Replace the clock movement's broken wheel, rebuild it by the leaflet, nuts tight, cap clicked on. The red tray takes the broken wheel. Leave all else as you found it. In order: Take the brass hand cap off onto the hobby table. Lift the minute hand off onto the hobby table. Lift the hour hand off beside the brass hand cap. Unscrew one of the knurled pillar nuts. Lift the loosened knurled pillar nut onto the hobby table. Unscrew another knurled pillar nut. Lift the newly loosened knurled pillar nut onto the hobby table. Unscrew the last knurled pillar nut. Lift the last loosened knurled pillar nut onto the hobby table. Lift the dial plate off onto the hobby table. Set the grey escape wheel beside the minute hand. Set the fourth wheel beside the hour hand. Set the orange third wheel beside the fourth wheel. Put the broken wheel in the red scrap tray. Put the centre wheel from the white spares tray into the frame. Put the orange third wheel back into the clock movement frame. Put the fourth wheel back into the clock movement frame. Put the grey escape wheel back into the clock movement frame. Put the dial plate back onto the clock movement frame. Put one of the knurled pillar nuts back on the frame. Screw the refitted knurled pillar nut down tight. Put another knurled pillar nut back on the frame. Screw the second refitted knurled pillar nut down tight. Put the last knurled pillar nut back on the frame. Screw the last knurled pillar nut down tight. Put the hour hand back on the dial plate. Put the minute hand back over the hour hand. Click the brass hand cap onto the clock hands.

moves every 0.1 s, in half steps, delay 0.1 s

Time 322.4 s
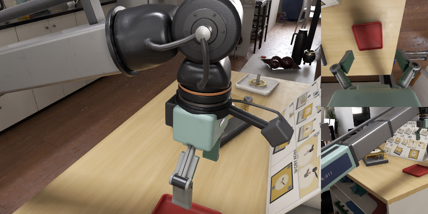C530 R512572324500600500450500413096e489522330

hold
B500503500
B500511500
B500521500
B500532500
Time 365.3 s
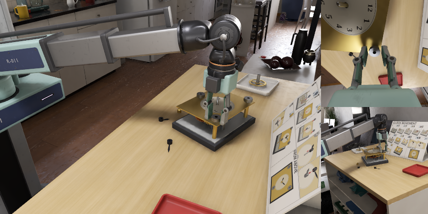C530 R537596406500600500569500428034e513544414

R500500500500664500500
R500500500500662500500
R500500500500662500500
R500500500500662500500
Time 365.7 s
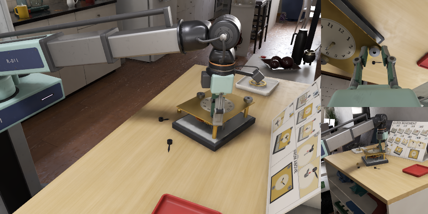C530 R537596406500600500486500401034e513544413

R500500500500662500500
R500500500500662500500
R500500500500662500500
R500500500500664500500
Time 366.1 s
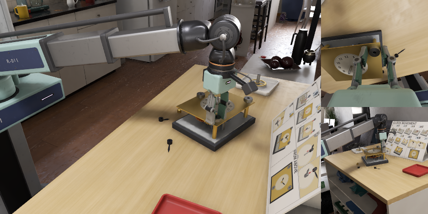C530 R537596406500600500414500449034e513544414

R500500500500664500500
R500500500500664500500
R500500500500654500466
R500500500500612500500
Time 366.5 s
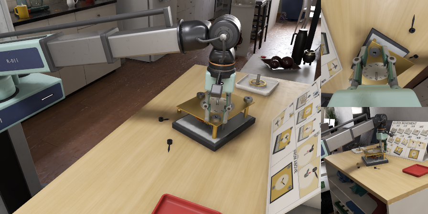C530 R537596406500600500403500525034e513544414

R500500500500564500500
hold
hold
hold
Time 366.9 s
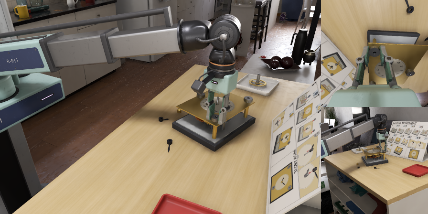C530 R537596406500600500427500568024e513544414

R500500500500492500500
R500500500500450500500
R500500500500402500500
R500500500500364500500
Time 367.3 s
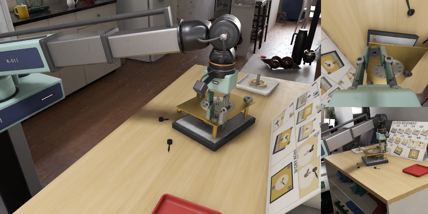C530 R537596406500600500418500558024e513544414

R500500500500348500500
R500498500500342500500
R500498500500338500500
R500498500500338500500
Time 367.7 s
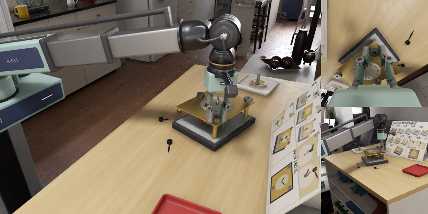C530 R537596406500600500402500479024e513544414

R500498500500336500500
R500498500500338500500
R500498500500338500500
R500498500500338500500
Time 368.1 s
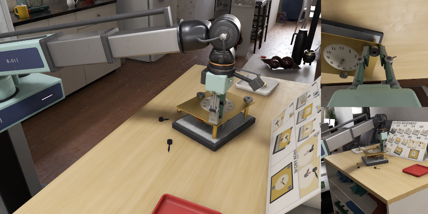C530 R537596406500600500455500411024e513544414

R500498500500336500500
R500498500500336500500
R500496500500336500500
R500496500500338500500
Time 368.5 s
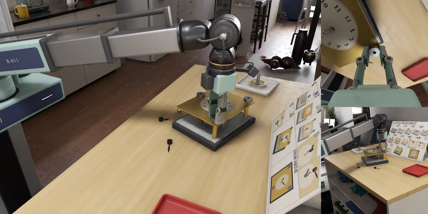C530 R537596406500600500542500409024e513543414

R500496500500338500500
R500496500500338500500
R500496500500336500500
R500496500500336500500
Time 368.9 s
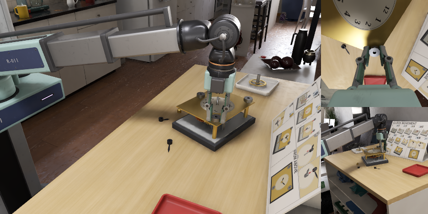C530 R537596406500600500597500476024e513543414

R500498500500336500500
R500500500500338500500
R500500500500346500500
R500500500500388500500
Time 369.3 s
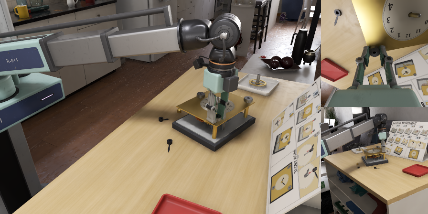C530 R537595406500600500579500561024e513543413

R500500500500436500500
hold
R500500500500490500500
hold
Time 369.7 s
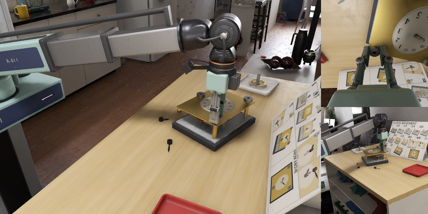C530 R537595406500600500550500586024e513543413

hold
hold
R500482500
R500466500500504500500
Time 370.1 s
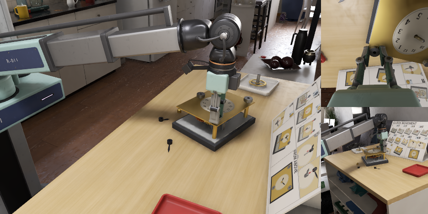C530 R537595406500600500549500587024e513543413

R495456496500516500500
R490458490500536500500
R481472481500570500500
R474486473500600500500
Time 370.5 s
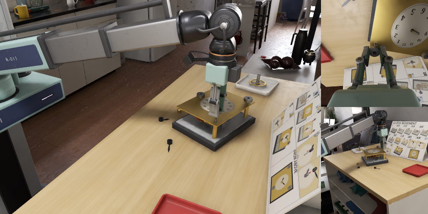C530 R536590406500600500556500583024e513538413

R470500469500622500500
R466506466500632500500
R466510466500636500500
R466514466498638501500
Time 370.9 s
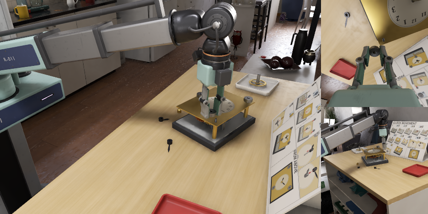C530 R532588401500600500593500537024e508537409

R469518467498638501500
R470522469500638500500
R473528471500638500500
R477534478500638500500
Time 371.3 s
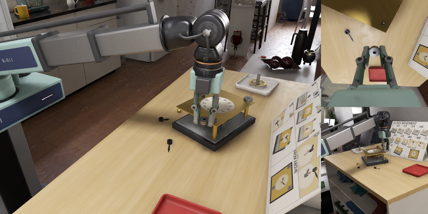C530 R526591396500600500593500462024e503539405

R485540485500638500500
R490544490500638500500
R494548494500638500500
R495550496500636500500
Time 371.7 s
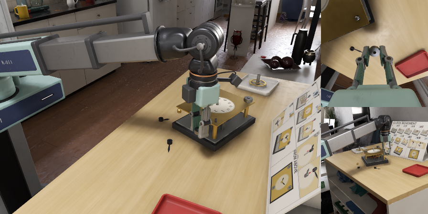C530 R523598393500600500532500405024e501545402

R496554497500618500500
R496560497500594500500
R496568497500560500500
R499568498
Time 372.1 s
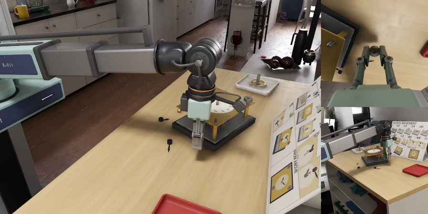C530 R523607392500600500470500405024e500552402

R500558500
R500542500
hold
hold
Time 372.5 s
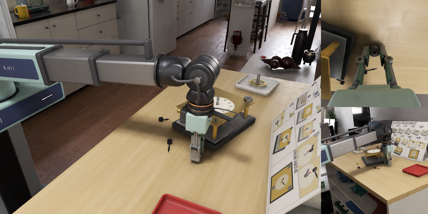C530 R523616392500600500462500408024e500561402

hold
hold
R500500500500502500518
hold
hold
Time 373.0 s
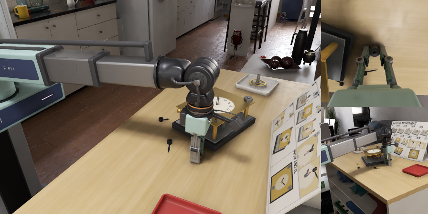C530 R522617392500600500462500408025e500562402

hold
hold
hold
R500484500
R500466500
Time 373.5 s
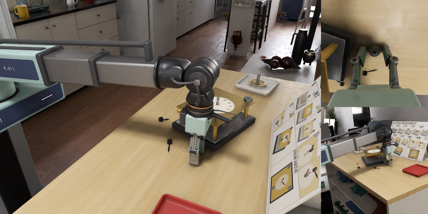C530 R522617392500600500461500408042e500562402

R500430500
R500404500
R500392500
R500398504500504500500
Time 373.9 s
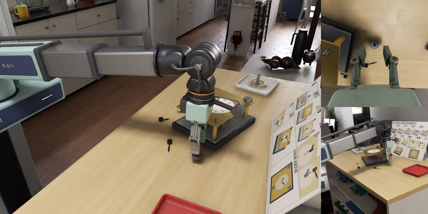C530 R523608392500600500461500408042e500554402

R503418519500530500500
R507438537500560500500
R509456559500592500500
R512468573500612500500
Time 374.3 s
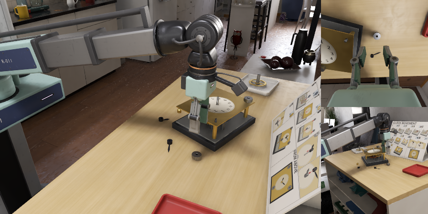C530 R523593395500600500449500414042e500542404

R512478582500622500500
R514486585500628500500
R513488588502630499500
R514490590502632499500
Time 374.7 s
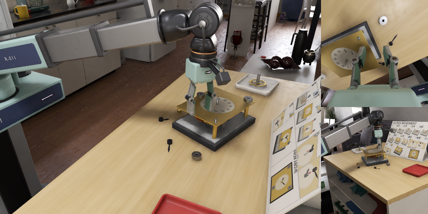C530 R525589408500600499405500469042e502538415

R514490590502632499500
R514490590500630500500
R514492590500630500500
R514494593500630500500
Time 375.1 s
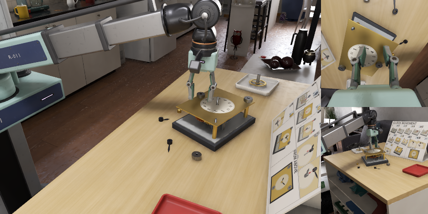C530 R528587423500600500408500540042e504536427

R514500590500632500500
R512504586500628500500
R512512573502614499500
R510518556502592499500
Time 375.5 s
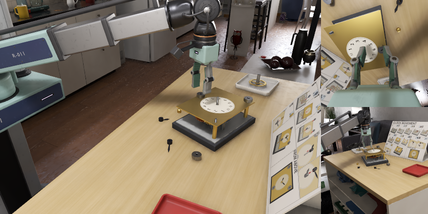C530 R530587436500600500450500586042e506536440

R505516534502560499500
R502510517500532500500
hold
hold
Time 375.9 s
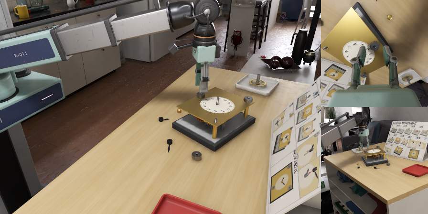C530 R531589443500600500489500599042e507538445

hold
hold
R500510500
R500520500
R502530499
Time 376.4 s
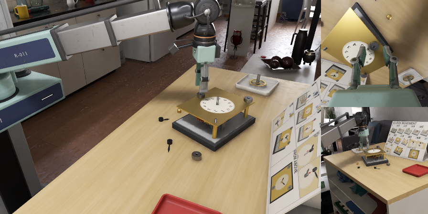C530 R531590443500600500490500599042e507538446

R501534497
R501532497
R500524500
R500516500
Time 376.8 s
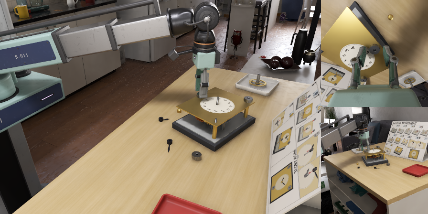C530 R531595443500600500490500599042e507543446

hold
hold
R500500500500500500460
R500500500500500500460
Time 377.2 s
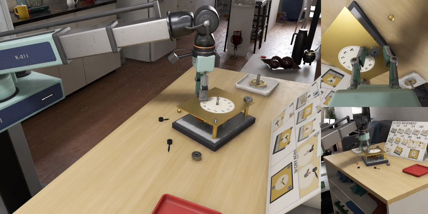C530 R531597443500600500490500599042e507544446

R500500500500500500460
hold
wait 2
R500500500500500500467
hold
